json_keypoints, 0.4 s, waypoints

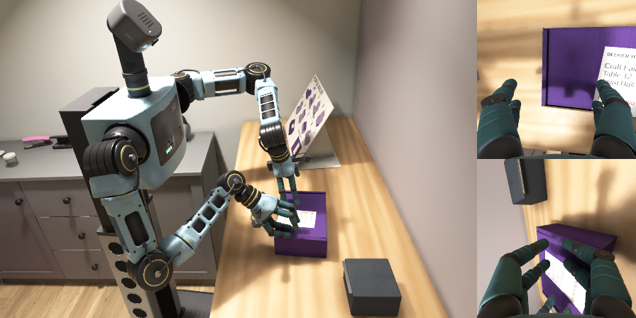R 462 -65 943, 75 0 -66, -66 -1 -75, 18, tips 18 -18 131, 19 16 130, -19 19 131, -19 -18 131. L 451 110 958, 22 16 -96, 4 -99 -15, 112, tips 19 66 131, 19 -66 131, -19 -66 131, -19 67 131. Base. Camera 526 -848 1643, -21 84 -51, 98 19 -9
{"right": {"points": [372.4, -65.1, 1022.5, 475.0, -65.2, 957.4, 449.8, -65.6, 928.8], "thumb": [18.2, -18.4, 130.7], "index": [18.6, 16.0, 129.6], "middle": [-18.6, 18.5, 131.1], "ring": [-18.6, -17.9, 130.6]}, "left": {"points": [424.6, 91.0, 1073.7, 453.6, 44.7, 948.1, 448.5, 174.8, 968.1], "thumb": [18.5, 66.0, 131.0], "index": [18.6, -66.1, 130.9], "middle": [-18.6, -66.4, 131.4], "ring": [-18.6, 66.6, 130.9]}, "base": [0.0, 0.0, 0.000]}

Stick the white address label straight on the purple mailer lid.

{"right": {"points": [365.7, -67.7, 1040.4, 488.0, -65.8, 1001.5, 431.6, -66.9, 930.3], "thumb": [18.2, -21.4, 131.7], "index": [18.6, 65.0, 128.6], "middle": [-18.6, 22.8, 131.7], "ring": [-18.6, -21.9, 131.6]}, "left": {"points": [438.1, 94.6, 1079.8, 458.6, 45.7, 956.0, 455.9, 167.4, 967.9], "thumb": [18.5, 61.1, 131.1], "index": [18.6, -60.5, 131.0], "middle": [-18.6, -61.7, 131.5], "ring": [-18.6, 60.6, 131.0]}}
